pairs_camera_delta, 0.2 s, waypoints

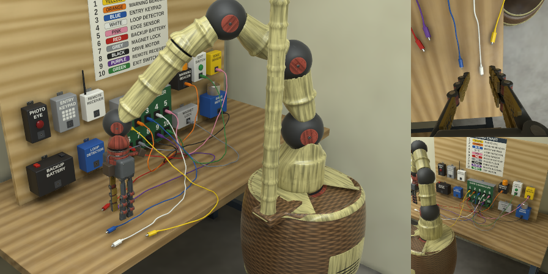R -258 216 1529, -4 92 39, 72 30 -63, 44. Base. Camera 1733, 0 -90 -43

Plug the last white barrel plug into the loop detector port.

position x=-10 y=+27 z=-11 rotation rx=-0.6 ry=+0.0 rz=+0.3 | base forward=+0 left=-1 turn_left=+0.0
